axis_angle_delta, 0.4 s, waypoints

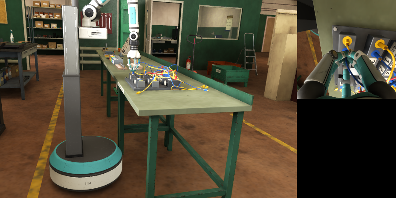R 365 -122 956, 0 0 -100, 66 -76 0, 3, tips 0 -11 147, 10 -4 147, 5 7 147, -5 7 147, -12 -5 148. Base. Camera -41 -2034 1259, 26 93 -26, 96 -26 4

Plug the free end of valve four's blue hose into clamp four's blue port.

position: -0.1 0.0 -0.4; rotation: 0.18 0.97 0.17 0.2; gripper: 1.9; thumb: 0.0 -1.0 -0.2; index: 0.0 0.0 -0.2; middle: 0.5 0.6 0.1; ring: -0.4 0.7 0.0; little: -0.6 -0.1 0.0
base: 0.0 0.0 0.0
